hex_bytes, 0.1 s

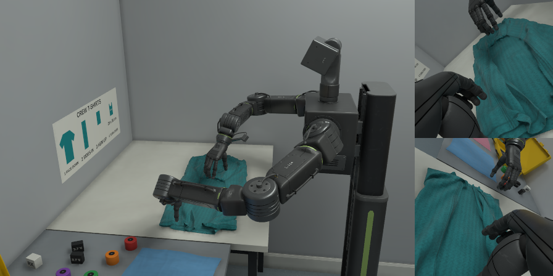R 28 669 1446, 1 100 1, -63 2 -77, 77, tips 12 -6 105, 18 82 106, 3 85 105, -11 86 103, -23 84 88. L -119 699 1206, 1 98 20, -3 20 -98, 62, tips 13 -2 104, 18 -76 105, 3 -76 105, -11 -77 103, -23 -75 92. Base. Camera 775, -1 34 94, 100 3 0

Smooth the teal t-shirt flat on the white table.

8778D88087FC7EF7780A18008008008008008008008008008008008008008008007F47F180A7E37FE8183C0800800800800800800800800800800800800800800800800800800
